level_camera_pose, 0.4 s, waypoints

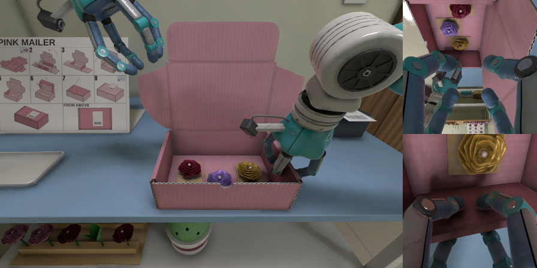R 161 230 253, 1 96 27, 71 -19 67, 22, tips 0 -17 123, 19 0 123, 0 19 123, -19 0 123. L -95 43 303, 47 88 3, -64 32 70, 41, tips 0 28 123, 27 0 122, 0 -27 122, -28 0 123. Base. Head 0 32. Camera 289, 0 53 85, 100 0 0
R540558313501596527571481567022t500500500i500500500m500500500r500500500 L476511326547588503436532570041t500500500i500500500m500500500r500500500 B500500500 E500500

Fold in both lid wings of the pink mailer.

R540558313501596527571481568000t500503499i491500499m500496499r502500499 L474504342584554496462564566043t500500501i501500501m500499501r500500501
